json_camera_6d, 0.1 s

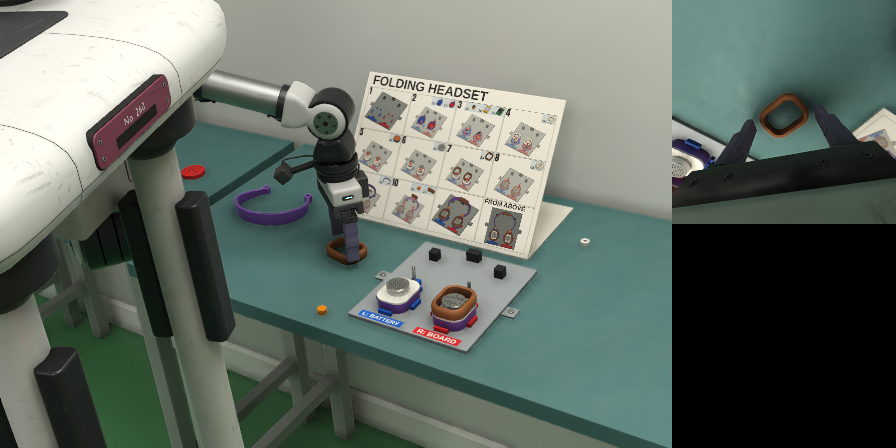R 15 26 1537, 10 86 49, -26 -46 85, 82. Base. Camera 1546, -10 -86 -49
{"arm": {"position": [0.015, 0.026, 1.537], "rotation": [-0.960, 0.217, -0.177, -0.260, -0.456, 0.851], "gripper": 0.082}, "base": [0.000, 0.000, 0.000]}

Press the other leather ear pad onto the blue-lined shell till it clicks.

{"arm": {"position": [0.016, 0.035, 1.541], "rotation": [-0.960, 0.218, -0.177, -0.261, -0.456, 0.851], "gripper": 0.079}, "base": [0.000, 0.000, 0.000]}
